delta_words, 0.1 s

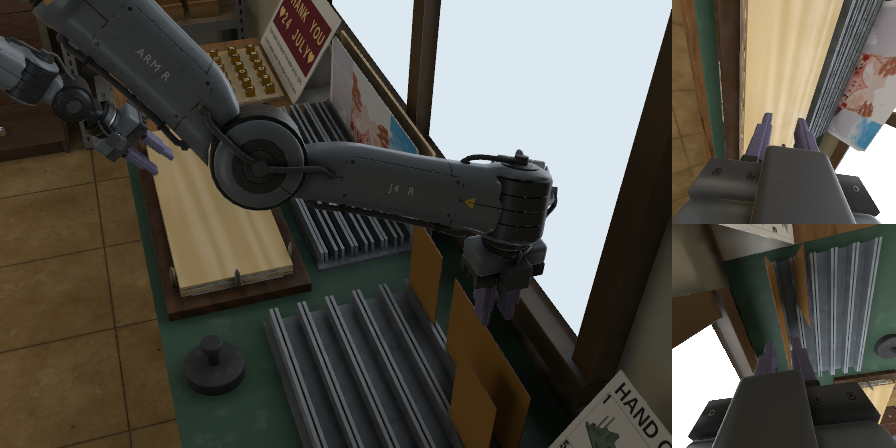R 216 775 758, 0 100 0, -96 0 -29, 24. L -338 876 1256, 60 77 19, 74 -64 23, 34. Base. Camera 1021, 0 64 77, 100 0 0

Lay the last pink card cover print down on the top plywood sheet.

R right 1 tipaway 0 L right 43 up 24 away 18 tipnear 3 tipleft 7 B500500500
